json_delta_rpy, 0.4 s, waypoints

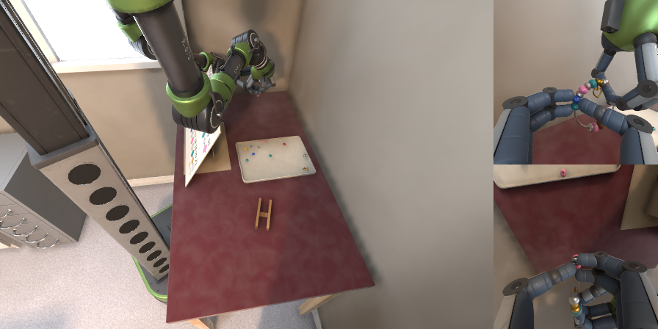R 551 30 187, 13 22 -97, -87 50 0, 0, tips 0 -8 129, 12 10 131, -12 6 129. L 588 80 210, 60 -80 5, -78 -60 -20, 5, tips 0 11 128, 12 -11 130, -12 -10 130. Base. Camera -34 -595 732, 41 49 -77, 78 -62 2

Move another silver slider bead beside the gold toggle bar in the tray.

{"right": {"position": {"x": -0.5, "y": -0.2, "z": 1.0}, "thumb": {"thumb_x": 0.0, "thumb_y": 1.7, "thumb_z": -1.0}, "index": {"index_x": 0.0, "index_y": -3.4, "index_z": -1.9}, "middle": {"middle_x": 0.0, "middle_y": -0.2, "middle_z": -0.2}}, "left": {"position": {"x": 0.1, "y": -0.7, "z": 0.4}, "rotation": {"roll": 0.2, "pitch": 0.5, "yaw": 0.0}, "grip": 0.00, "thumb": {"thumb_x": 0.0, "thumb_y": -3.7, "thumb_z": -1.7}, "index": {"index_x": 0.0, "index_y": 4.2, "index_z": -2.5}, "middle": {"middle_x": 0.0, "middle_y": 5.1, "middle_z": -2.8}}}
